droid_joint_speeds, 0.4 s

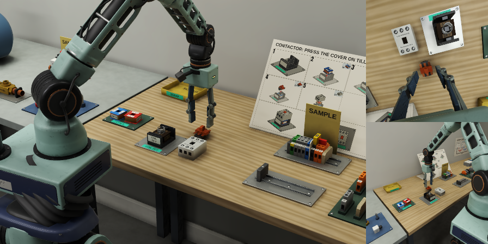R joints 37 39 24 100 -22 45 5, 512 -168 847, 0 0 -100, 13 99 0, 56. Torso joints 317. Base. Camera -1058 -929 1713, 79 42 -45, 46 -89 -2

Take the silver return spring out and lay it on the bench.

[-0.06, -0.39, 0.06, 0.56, 0.09, -0.19, 0.18, 0.69, 0.000, 0.000, 0.000, 0.000]
